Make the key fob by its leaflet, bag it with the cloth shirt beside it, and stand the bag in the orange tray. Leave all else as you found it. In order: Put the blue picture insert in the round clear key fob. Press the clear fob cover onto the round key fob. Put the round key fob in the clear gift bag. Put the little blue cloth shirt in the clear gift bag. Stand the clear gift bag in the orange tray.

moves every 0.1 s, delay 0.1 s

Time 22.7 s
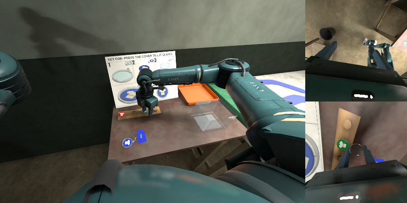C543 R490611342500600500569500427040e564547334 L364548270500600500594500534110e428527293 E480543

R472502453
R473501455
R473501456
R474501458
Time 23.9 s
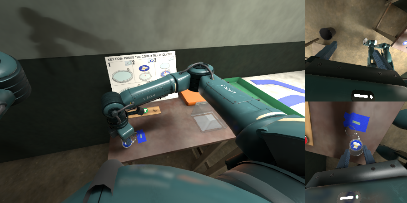C543 R469612307500600500569500427040e539550334 L364548270500600500594500534110e428527293 E480543

R501514500
R500512500
R500510500
R500509500
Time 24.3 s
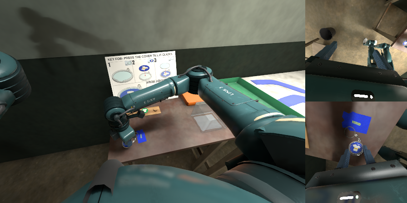C543 R469617308500600500569500427040e539553334 L364548270500600500594500534110e428527293 E480543

hold
R500502500
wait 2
R500501500
R500500500500500500505
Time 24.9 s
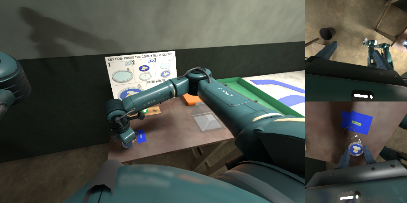C543 R469619308500600500569500427040e539554334 L364548270500600500594500534110e428527293 E480543

hold
hold
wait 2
R500497500
R500493500
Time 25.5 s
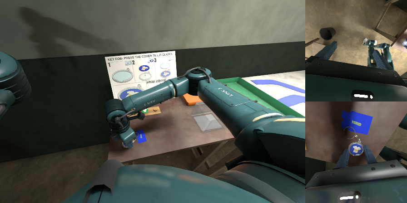C543 R469619307500600500569500427045e539554334 L364548270500600500594500534110e428527293 E480543

R500492500
R500494500
hold
hold
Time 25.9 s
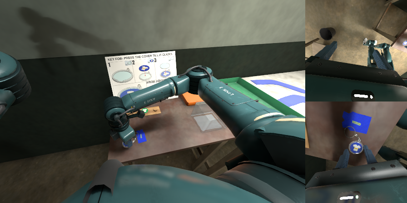C543 R469616308500600500569500427045e539552334 L364548270500600500594500534110e428527293 E480543

R500500500500500500462
hold
hold
hold
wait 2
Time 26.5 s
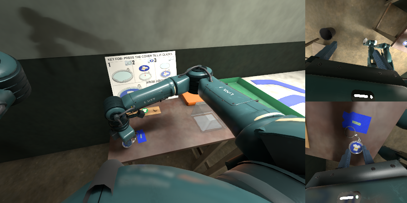C543 R469616308500600500569500427031e539552334 L364548270500600500594500534110e428527293 E480543

hold
hold
hold
R500503500
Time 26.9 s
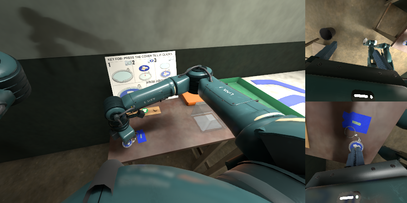C543 R469616308500600500569500427004e539552334 L364548270500600500594500534110e428527293 E480543

R500506500
R500508500
R500508500
R500508500
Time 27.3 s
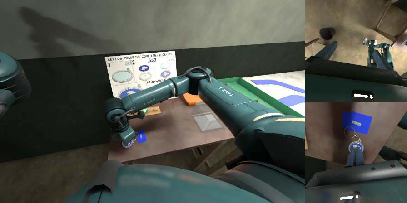C543 R469618308500600500569500427004e539553334 L364548270500600500594500534110e428527293 E480543

R500507500
R500507500
hold
R500507500500500500500
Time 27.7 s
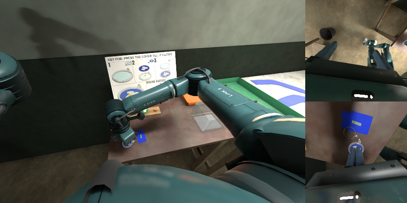C543 R469619308500600500569500427004e539554334 L364548270500600500594500534110e427527293 E480543

hold
hold
R500500500
R500493500500500500540
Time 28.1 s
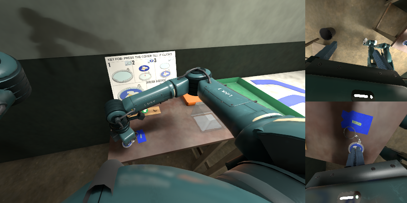C543 R469619308500600501569501427004e539554334 L364548270500600500594500534110e427527293 E480543

R500486500500500500540
R500484500500500500540
R500490500500500500540
R500496500500500500538
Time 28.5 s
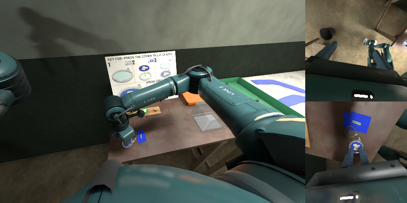C543 R469615308500600500569500427024e539552334 L364548270500600500594500534110e428527293 E480543

hold
hold
hold
hold
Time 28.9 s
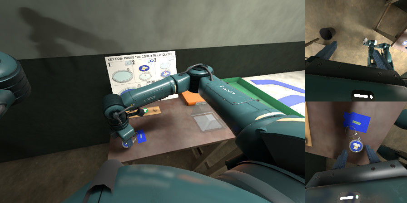C543 R469614307500600500569501427060e539551334 L364548270500600500594500534110e428527293 E480543

hold
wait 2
R500507500
R500513500
R500516500
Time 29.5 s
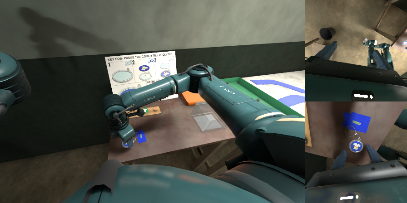C543 R469614308500600500569501427062e539552334 L364548270500600500594500534110e428527293 E480543

R500513500
R500508500
R500503500
hold
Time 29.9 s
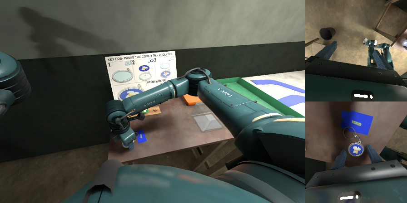C543 R469620307500600500569500427062e539554334 L364548270500600500594500534110e428527293 E480543

R500500500500499500482
hold
hold
hold
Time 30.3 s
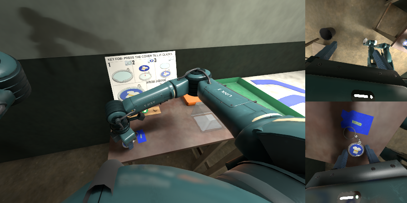C543 R469620307500600500569500428049e539555334 L364548270500600500594500534110e428527293 E480543

hold
hold
R500491500
R502480500
R510470503500498500500
